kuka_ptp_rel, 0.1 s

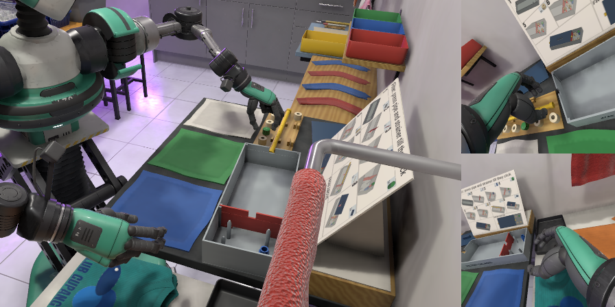R joints 138 46 -147 101 -164 -16 -27, 567 -97 181, -11 78 -62, 99 14 0, 50, tips 15 14 125, 24 79 126, 6 79 125, -10 40 66, -21 39 60. L joints 97 100 -92 131 44 -71 75, 443 432 126, 12 9 -99, -81 -56 -15, 38, tips 15 -21 125, 24 -73 126, 6 -73 125, -10 -40 66, -21 -39 59. Torso joints 225. Base. Camera 969 -353 664, -53 63 -57, 75 66 4

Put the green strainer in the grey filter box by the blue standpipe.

L: PTP_REL {A1 -0.78, A2 3.86, A3 0.07, A4 -0.45, A5 0.75, A6 3.41, A7 -2.96}
L: GRIP(37.5)
